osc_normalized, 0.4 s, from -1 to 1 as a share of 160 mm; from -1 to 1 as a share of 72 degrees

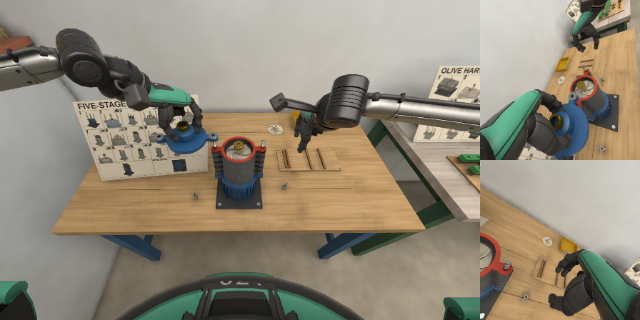R 452 -167 263, 1 1 -100, 98 -18 1, 41, tips 15 19 124, 24 75 125, 6 75 125, -10 40 66, -21 39 59. L 429 135 317, 0 0 -100, -71 70 0, 40, tips 15 -19 124, 24 -73 126, 6 -75 126, -10 -42 56, -22 -42 51. Base. Head 0 49. Camera 98 0 621, 62 0 -78, 0 -100 0

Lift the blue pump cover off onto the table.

[-0.008, 0.426, 0.150, -0.002, 0.006, -0.460, 0.15, 0.000, 0.000, 0.000, 0.000, 0.000, 0.000, 0.000, 0.000, 0.000, 0.000, 0.000, 0.000, 0.000, 0.000, 0.000, -0.062, 0.415, -0.182, 0.000, 0.000, 0.000, 0.48, -0.009, -0.001, 0.000, 0.000, 0.000, 0.000, 0.000, 0.000, 0.000, 0.003, -0.007, -0.007, 0.000, 0.000, 0.000, 0.000, 0.000, 0.000, 0.000, 0.000]
